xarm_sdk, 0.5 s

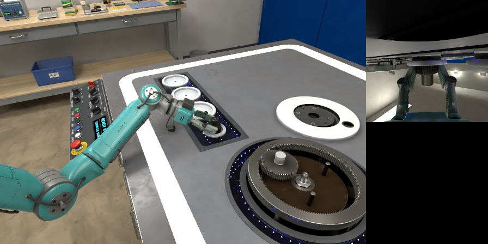R 983 -341 32, 26 -87 -43, 96 29 0, 47. Camera 322 -559 538, 73 37 -58, 42 -91 -5
arm.set_servo_cartesian([982.9, -340.8, 32.5, 179.9, 64.8, 106.5])
arm.set_gripper_position(418)

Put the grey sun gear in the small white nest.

arm.set_servo_cartesian([983.1, -341.1, 31.3, 180.1, 64.8, 106.6])
arm.set_gripper_position(552)
